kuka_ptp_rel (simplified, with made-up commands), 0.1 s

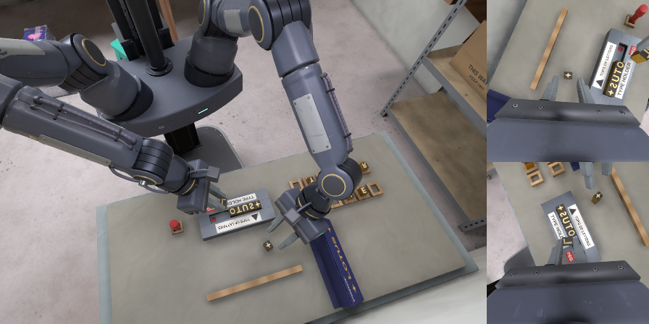R joints 10 43 30 108 -47 22 -9, 492 -29 99, 26 43 -87, 85 -52 0, 20. L joints -14 64 -24 61 39 60 77, 632 56 82, 4 -53 -85, -100 -8 0, 36. Torso joints 517. Base. Camera 726 -86 723, -43 23 -88, 47 88 0

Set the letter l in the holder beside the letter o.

R: PTP_REL {A1 2.82, A2 1.93, A3 3.35, A4 -2.11, A5 0.99, A6 3.37, A7 -6.42}
R: GRIP(0.0)
